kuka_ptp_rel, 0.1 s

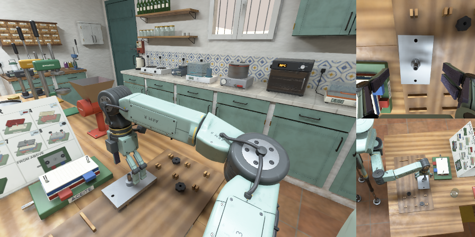R joints 78 111 -78 99 -68 98 104, 666 -201 976, 0 0 -100, -98 -18 0, 114. Torso joints 606. Base. Camera 227 -58 1368, 70 -57 -43, -63 -77 0

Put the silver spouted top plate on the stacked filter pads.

PTP_REL {A1 0.07, A2 -0.62, A3 -0.71, A4 0.28, A5 -0.27, A6 -0.36, A7 -0.07}
